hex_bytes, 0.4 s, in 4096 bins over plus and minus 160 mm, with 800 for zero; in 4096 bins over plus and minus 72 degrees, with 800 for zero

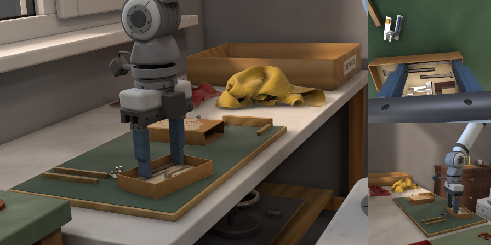R -52 289 901, 0 100 0, 67 0 75, 62. Camera 321, -1 25 97, 100 6 0

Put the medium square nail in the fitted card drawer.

80280080680080080067D
